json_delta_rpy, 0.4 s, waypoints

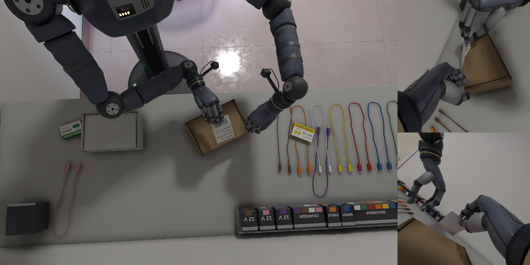R 497 126 972, 85 3 -53, 53 7 84, 0, tips 15 42 124, 21 54 125, 4 52 125, -12 47 121, -28 51 109. L 548 252 932, 0 0 -100, -31 95 0, 21, tips 15 -29 124, 21 -65 126, 4 -65 125, -12 -65 122, -28 -68 109. Base. Camera 614 -19 1778, -12 7 -99, 41 91 1

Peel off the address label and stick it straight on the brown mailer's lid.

{"right": {"position": {"x": -2.9, "y": -4.3, "z": -17.4}, "rotation": {"roll": -0.6, "pitch": -0.3, "yaw": 3.2}, "thumb": {"thumb_x": 1.0, "thumb_y": 10.3, "thumb_z": -3.8}, "index": {"index_x": -1.1, "index_y": -5.7, "index_z": -2.3}, "middle": {"middle_x": 0.6, "middle_y": -6.4, "middle_z": -3.4}, "little": {"little_x": 0.1, "little_y": 0.0, "little_z": 0.0}}, "left": {"position": {"x": 2.7, "y": -30.4, "z": -4.1}, "thumb": {"thumb_x": 0.1, "thumb_y": -0.3, "thumb_z": 0.1}, "index": {"index_x": 0.0, "index_y": 0.6, "index_z": 0.0}, "middle": {"middle_x": 0.0, "middle_y": 0.5, "middle_z": 0.0}, "ring": {"ring_x": 0.0, "ring_y": 0.1, "ring_z": 0.0}, "little": {"little_x": 0.0, "little_y": 0.2, "little_z": 0.0}}, "base": {"forward": 0.2, "left": 0.0, "turn_left": 0.0}}
